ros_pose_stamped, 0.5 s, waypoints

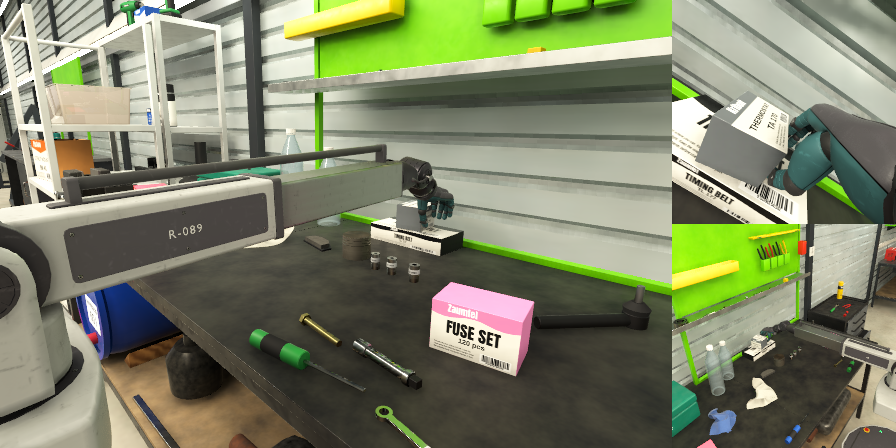R 1017 90 85, 32 16 -93, 94 3 33, 41, tips 16 20 122, 21 75 123, 4 75 123, -13 76 119, -28 77 107. Camera 57 -511 344, 67 70 -24, 72 -69 0
pose: {position: {x: 1.0167, y: 0.0899, z: 0.0846}, orientation: {x: 0.676, y: 0.714, z: 0.171, w: 0.064}}
gripper: {position: 0.0406}
thumb: {thumb_x: 0.0158, thumb_y: 0.0196, thumb_z: 0.1221}
index: {index_x: 0.0213, index_y: 0.0751, index_z: 0.1229}
middle: {middle_x: 0.0042, middle_y: 0.0753, middle_z: 0.1228}
ring: {ring_x: -0.0128, ring_y: 0.0757, ring_z: 0.1192}
little: {little_x: -0.0281, little_y: 0.0773, little_z: 0.1071}

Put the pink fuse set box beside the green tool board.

pose: {position: {x: 1.0060, y: 0.0503, z: 0.1053}, orientation: {x: 0.675, y: 0.715, z: 0.174, w: 0.052}}
gripper: {position: 0.0625}
thumb: {thumb_x: 0.0154, thumb_y: 0.0071, thumb_z: 0.1221}
index: {index_x: 0.0213, index_y: 0.0880, index_z: 0.1230}
middle: {middle_x: 0.0042, middle_y: 0.0873, middle_z: 0.1229}
ring: {ring_x: -0.0128, ring_y: 0.0886, ring_z: 0.1192}
little: {little_x: -0.0276, little_y: 0.0885, little_z: 0.1049}
